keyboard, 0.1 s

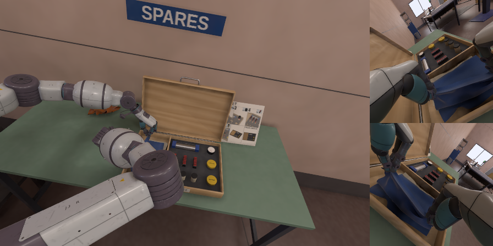R -162 846 561, 0 100 1, 100 0 6, 0, tips 20 47 153, 30 59 154, 8 58 153. L -121 813 760, 0 100 0, -99 0 11, 0, tips 21 -52 153, 30 -63 155, 5 -58 153. Base. Camera 928, 9 67 74, 99 -13 0

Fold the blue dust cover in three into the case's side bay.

R> a11 r3 w1 L> a15 r6 w2
